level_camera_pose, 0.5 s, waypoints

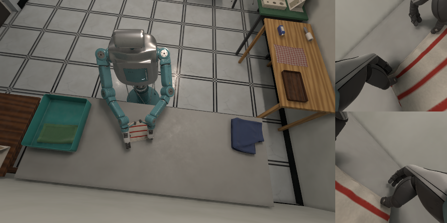R -246 1366 264, 3 97 -25, 11 -26 -96, 47, tips 15 15 124, 21 78 126, 4 78 126. L -71 1367 344, -2 98 19, -9 -19 98, 1, tips 16 -41 123, 21 -57 125, 4 -57 124. Base. Camera 2195, 6 92 38, 100 -6 0
R439841316503597475511474404047t500500500i500500500m500500500 L482842336498598519491481598001t500500500i500500500m500500500 B500500500

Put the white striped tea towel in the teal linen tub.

R439842316503597475510474404047 L483842334500600504490496599022t499511502i500492501m500492501
